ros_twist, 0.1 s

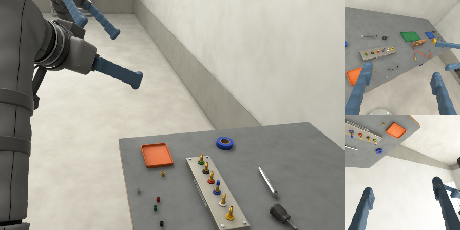R 418 -82 1252, 41 76 -51, -85 52 8, 124. L 385 179 1274, 56 -64 -53, -53 -77 37, 124. Camera 468 -668 1469, 13 87 -47, 99 -12 5

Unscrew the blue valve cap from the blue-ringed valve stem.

right_twist: {linear: {x: 0.000, y: 0.001, z: 0.000}, angular: {x: 0.00, y: 0.00, z: 0.00}}
right_gripper: {position: 0.124}
left_twist: {linear: {x: -0.001, y: 0.000, z: 0.001}, angular: {x: 0.00, y: 0.00, z: 0.00}}
left_gripper: {position: 0.124}
